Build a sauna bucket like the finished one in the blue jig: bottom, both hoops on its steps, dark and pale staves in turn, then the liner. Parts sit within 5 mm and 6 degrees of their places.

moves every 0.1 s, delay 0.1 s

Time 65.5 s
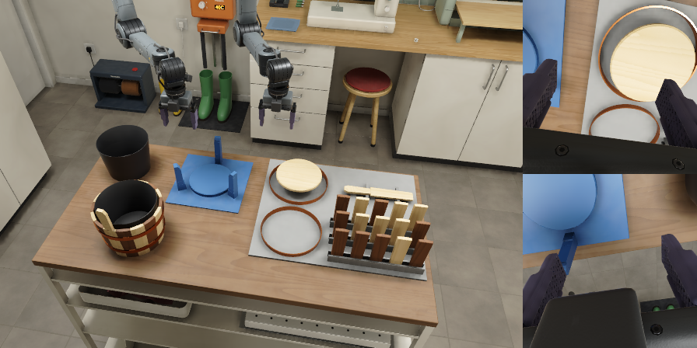C544 R428729551500600500401500516094e378680627 L512729552500600500599500484094e484684638

hold
B500502498
B499506494
B498513488
B498520482
B497526476
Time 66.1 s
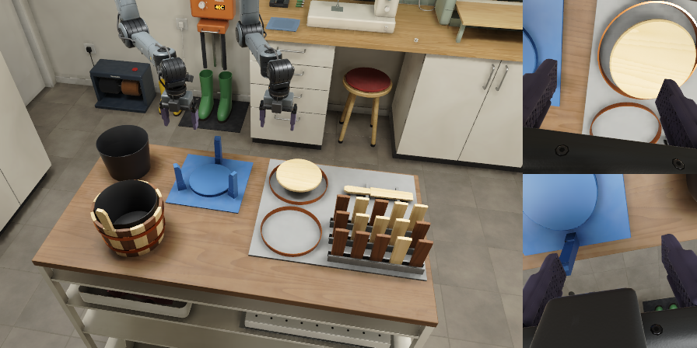C544 R429729551500600500402500519094e381680628 L513729550500600500598500481094e487684637

B496532470
B496538464
B496543459
B495548455
B495553451
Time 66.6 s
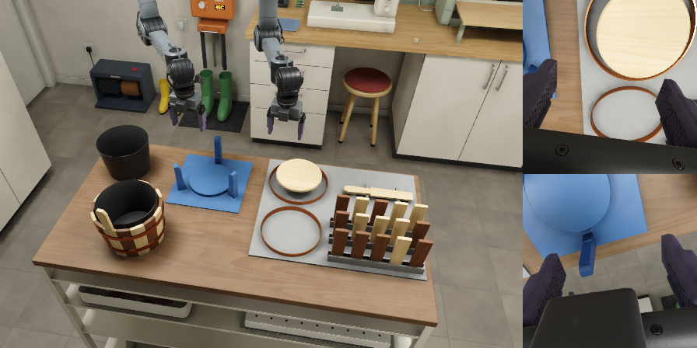C544 R436729550500600500405500532094e397680632 L520729538500600500595500468094e504684628

B495557447
B495560443
B495564440
B495567437
B495569436
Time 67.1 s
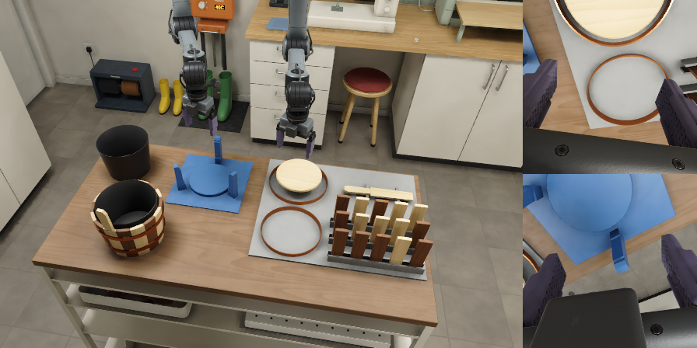C544 R448729546500600500414500551094e426680634 L526729516500600500586500449094e530684608

B494569435
B494571433
B495572432
B495572433
B495570434
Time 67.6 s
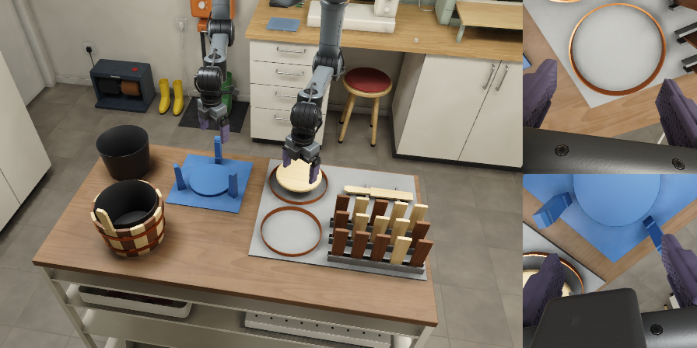C544 R460729538500600500430500571094e461680629 L528729489500600500570500429094e554684578

B495568435
B495567437
B494565440
B495561443
B495557446
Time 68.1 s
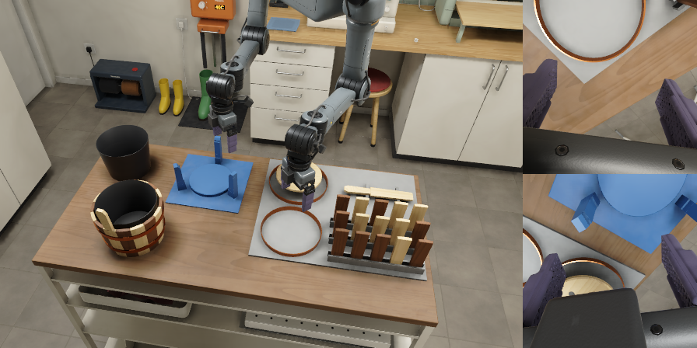C544 R469729527500600500449500586094e492680616 L524729464500600500551500414094e570684543

B495553449
B495549454
B496544459
B496539464
B496533469
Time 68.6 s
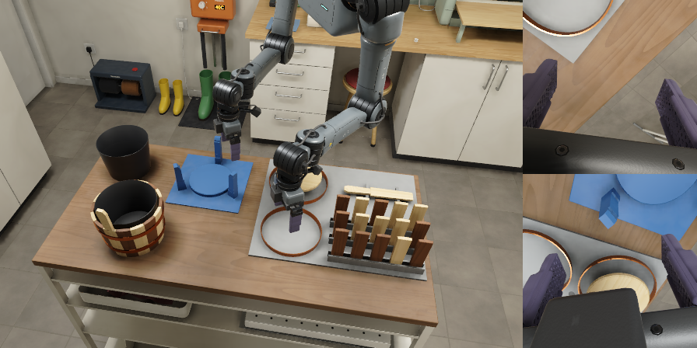C544 R474729519500600500466500594094e513680601 L516729446500600500534500406094e576684515

B497527474
B498521480
B498515486
B499508492
hold
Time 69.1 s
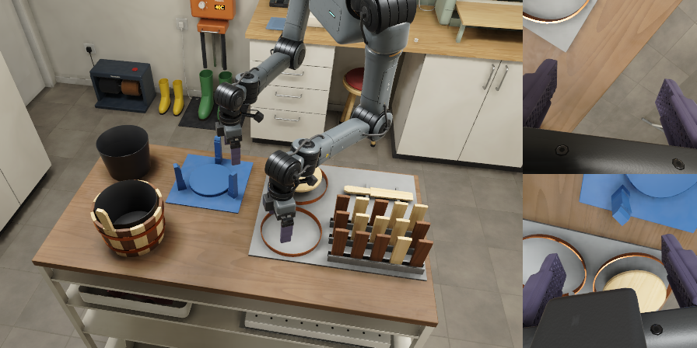C544 R475729515500600500473500596094e522680592 L511729439500600500527500404094e577684500

hold
hold
hold
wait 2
L499500500
L496499500498500500500
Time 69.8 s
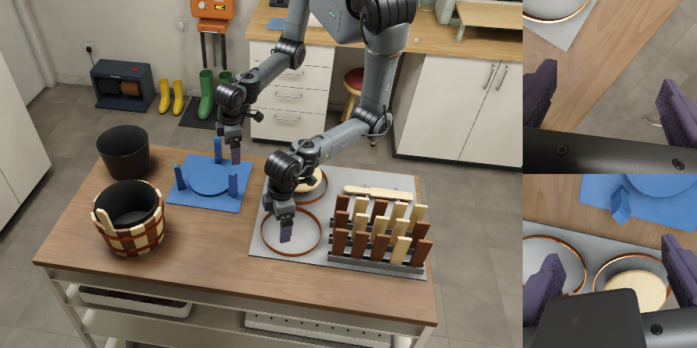C544 R475729515500600500473500596094e523680592 L511729439500600500527500404094e577684500

L492498500496499500500
L488498501495499501500
L483498503494499502500e506500490
L480498507493499502500e508499487
L478499512492499503500e511498483
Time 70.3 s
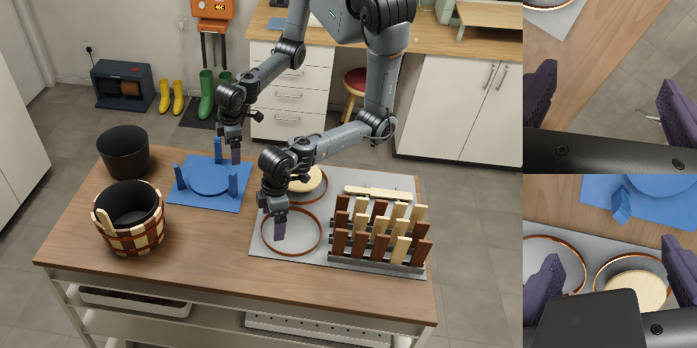C544 R475729515500600500473500596094e523680591 L506728439499600492528493404094e580684495

L478501518492500504500e513497480
L480504525493500505500e515496478
L483508532494500506500e516495477
L489513540497500506500
L498518546499501506500
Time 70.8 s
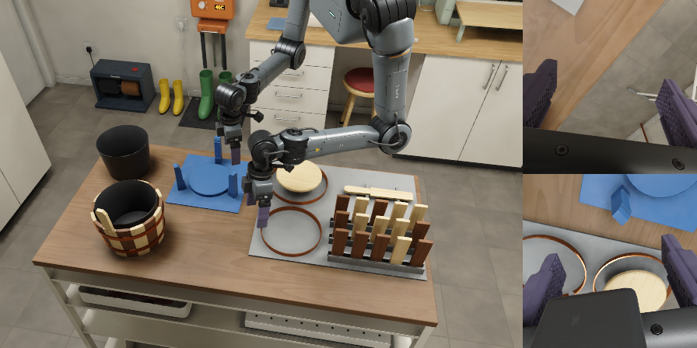C544 R475729515500600500473500596094e523680591 L495730451492597478530481406094e587682483

L508522551502501505500
L519525554504501503500e517489478
L529527556506501502500e515488476
L540527552507500499500e515487477
L549526549508499497500e514487481
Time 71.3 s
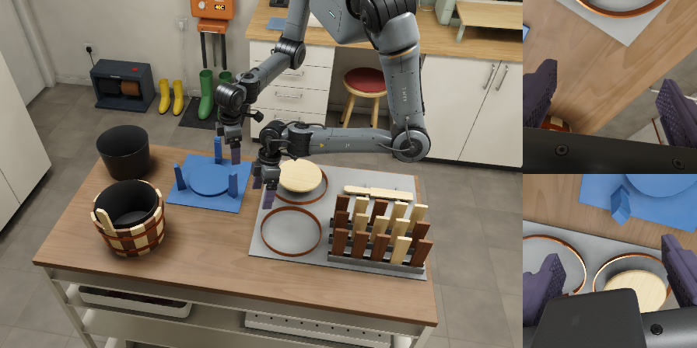C544 R475729515500600500473500596094e523681592 L501742479484597481530486405094e596676468

L553523545509499496500e514487483
L555520538509499494500e512488486
L554516531507498493500e510489488
L548512524506498494500e509490490
L540509517505498494500e508492492
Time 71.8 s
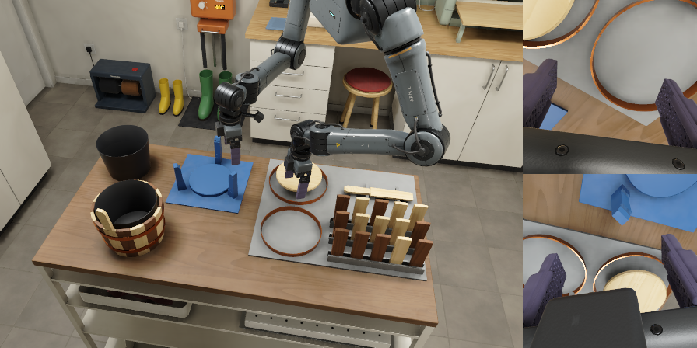C544 R475729515500600500473500596094e523680591 L529754502493600495531497405094e602669457

L529505511503498495500e505495496
L517503507502499497500
L507501503
L502501500
hold
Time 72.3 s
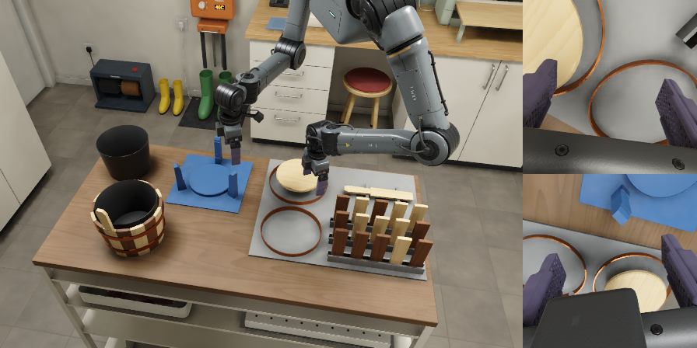C544 R475729515500600500473500596094e523680591 L543757508500600500534500406094e605666454

hold
R507504507500500500460 L499501500500500500460
R515510515500499500460 L500502500500500500460
R524516525500499500460 L501503501500500500460
R531520532500499500500 L500505500
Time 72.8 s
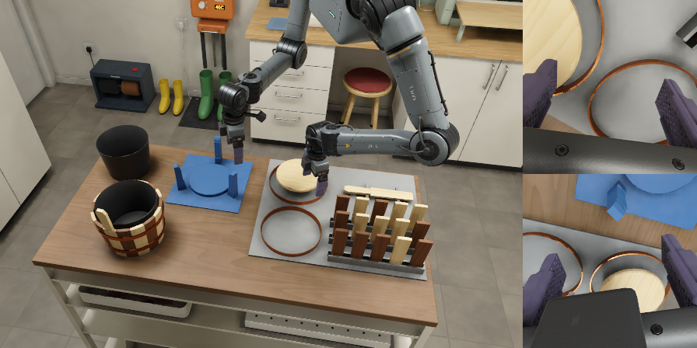C544 R478731518500600500473500596094e525682595 L543757508500600500534500406094e604666454

R535522535500499500460 L500507500500500500460
R535523536500498500460 L500508501500500500460
R534523535500498500470 L500510500500500500471
R535523535 L499511500
R535522535500499500500 L500511500
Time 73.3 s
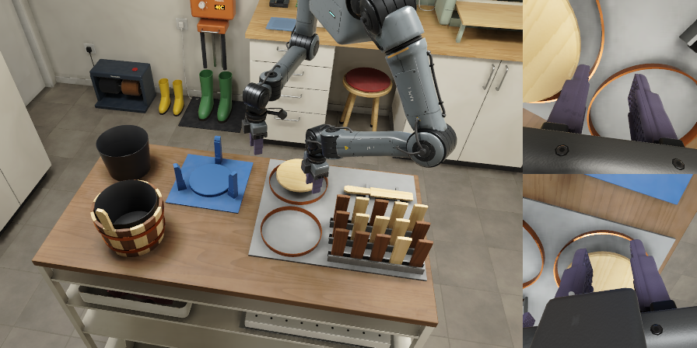C544 R496743537500600500470500595031e538685617 L543761508500600500534500406032e602667454

R534522535500498500500 L500511500
R534523536 L500511500
R534525535500499499500 L500509500
R532528532500498499500 L500507500
R528531528 L500505500
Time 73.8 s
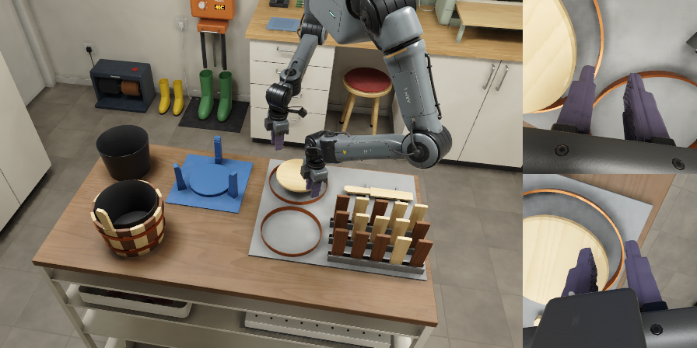C544 R515756557500600500468500595030e549680638 L543767508500600500534500406030e600668454

R517529517 L500504500
R506523506 L500503500
R500513500
hold
R500500500500499500500
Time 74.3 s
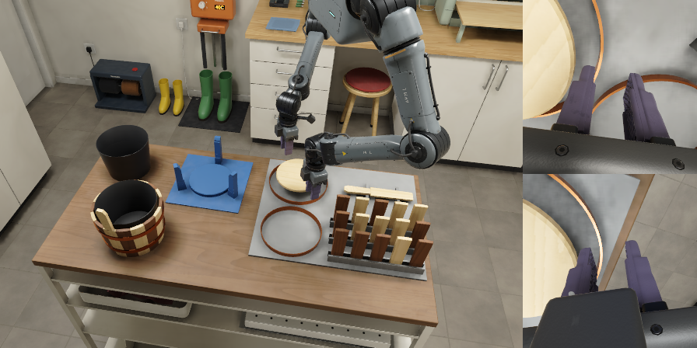C544 R523769565500600500467500594030e553678642 L543769508500600500534500406030e599669454

hold
R500501499 L500501500
R502508498 L501508501
R503514496 L501515503
R503512493 L500513506
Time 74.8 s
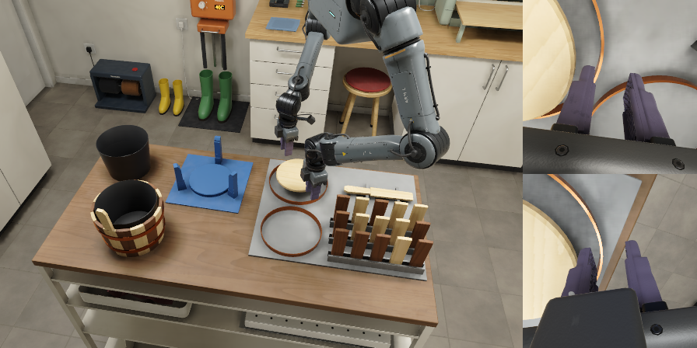C544 R523771564500600500466500594030e553679641 L543771508500600500534500406030e599669455

R503506492 L497506508
R503502491 L496502509
R503500491 L497501508
R503500492 L498501507
R502499493 L498500506
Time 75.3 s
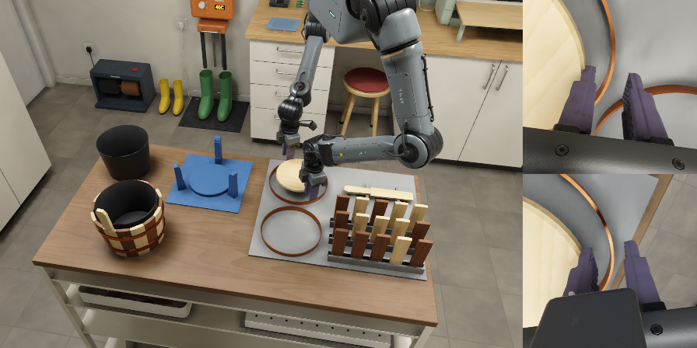C544 R525774561500600501466499594028e552680637 L543774511500600499534499406028e596671457

R502495494499500500500 L498495506
R502487494 L498487506
R500473494 L496474506e506495496
R497461494 L493462507
R489457494 L484457507
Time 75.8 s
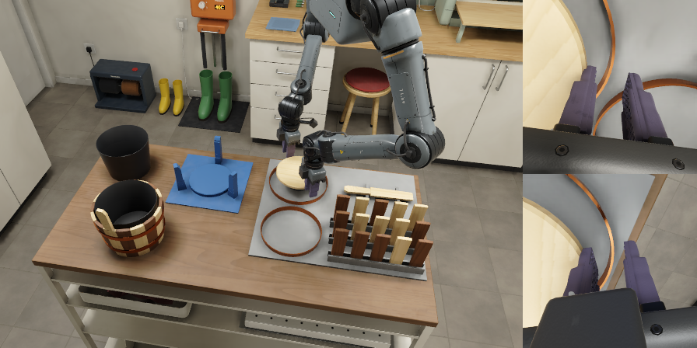C544 R524769561500600502467498594028e550680639 L542769511501600499534498406027e598670456

R479459495 L475459509
R468468496 L464468508
R460479496 L456480508
R455489496 L451490508
R452495496 L448495507
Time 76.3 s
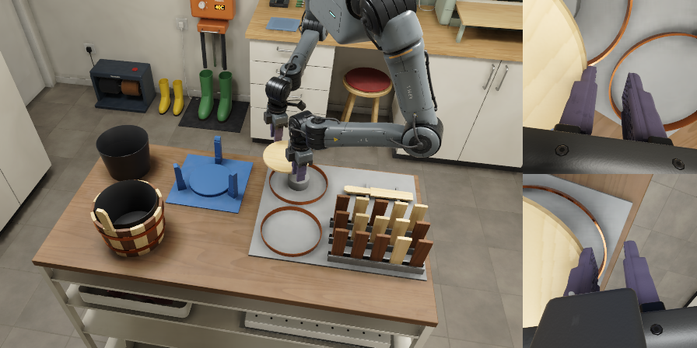C544 R510751562500600502467498594027e550679640 L528751512501600499534498406027e603675474

R451498496 L447497507
R452498496 L448498508
R452498496 L448499508
R452499497 L448498508
R452499497 L447498508
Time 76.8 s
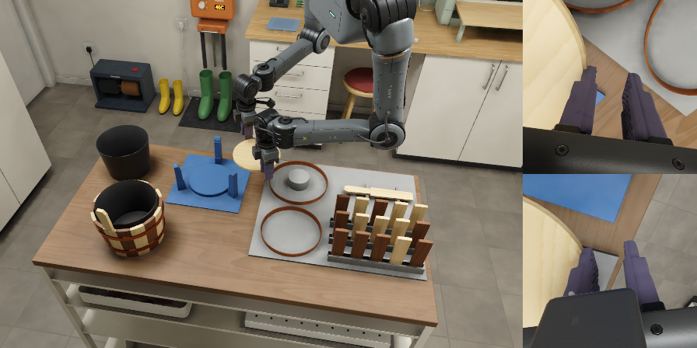C544 R483750562500600502467499594027e547683624 L501751512501600499534498406027e583683490

R452499496 L447498508
R452498496 L448498508
R452499496 L448498508
R453501497 L448501508
R456506496 L452506508
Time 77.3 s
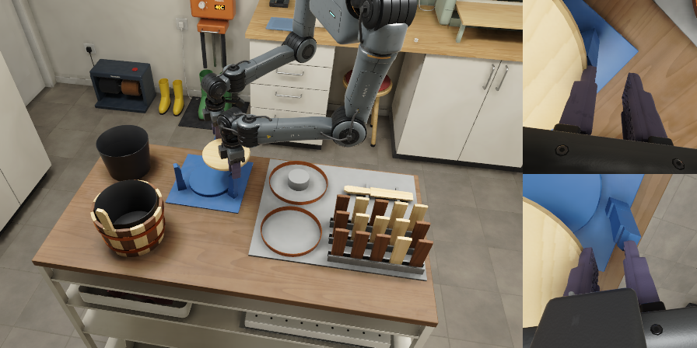C544 R456750563500600502467499594027e531684611 L474751513501600498534498406027e557684493

R472523495 L469522508
R491540495 L486538507e473491491
R503548494 L498547507
R502546494 L498545506
R501535494 L496535506
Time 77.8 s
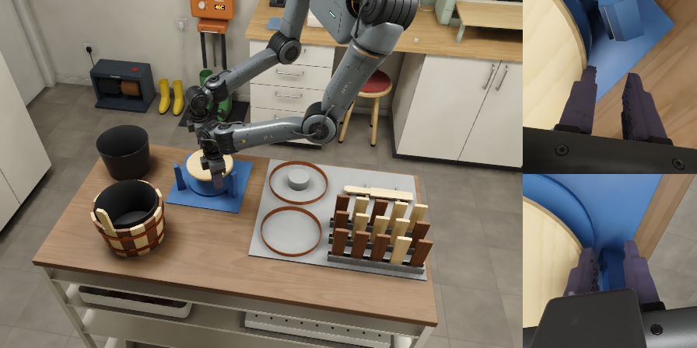C544 R443766563500600502467499594027e518682604 L461766513502600498534498406027e538678490

R502524494 L497523506
R502513494 L498511506
hold
L497499507
hold
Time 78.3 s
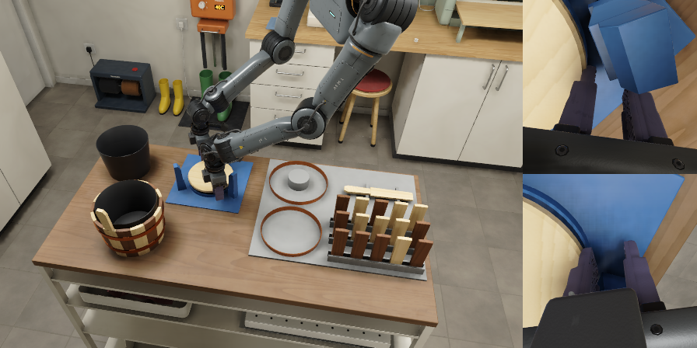C544 R443777563500600501467499594028e513680601 L461778513501600499534498406027e533676491

L497499507
R502504495 L497502507
R502507495 L497506507
R501507495 L497506507
R501504495 L497503507
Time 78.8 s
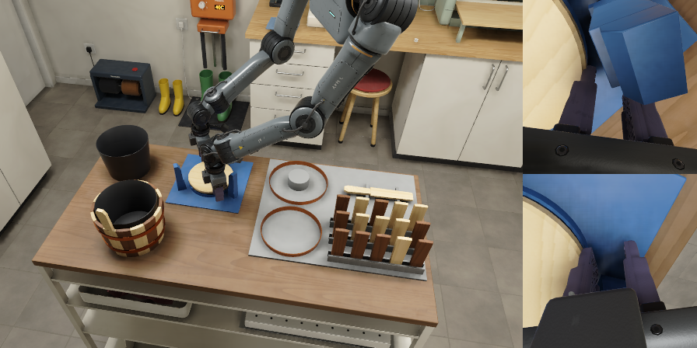C544 R443779563500600501467499594028e512680601 L461780513501600499534498406027e531675492

R501502496 L498500504
R501501499 L499499502
R500500501 L500499500
R499499504 L500499498
R498497505 L501497495
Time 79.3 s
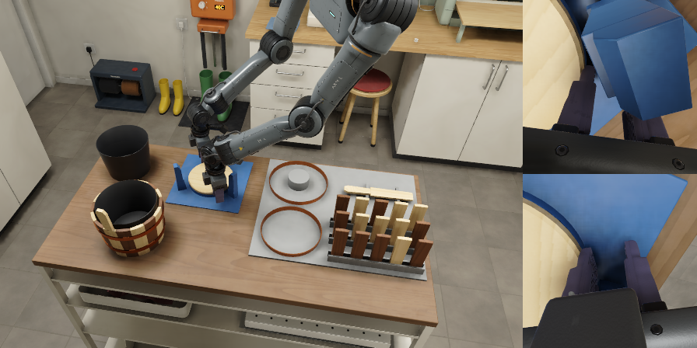C544 R442781564500600501467499594029e511679601 L461781513500600499534499406029e531675492

R498493506 L502494493
R499486504 L502492496
R500477502 L502490498
R500464500 L505486494500502500500
R501453500 L512484488500504500500
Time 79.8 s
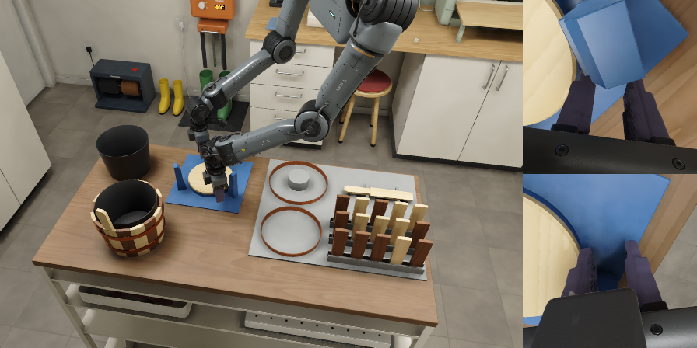C544 R442774566500600500466500594030e515681604 L462777511500600500534500406030e535677489

R510450499 L519488480501505500500
R519452499499500499500 L524494476501506500500
R529457498 L527498473501506500500
R536462497499500499500 L526499474502506500500e526503480
R542467497499500499500 L525500474502506500500
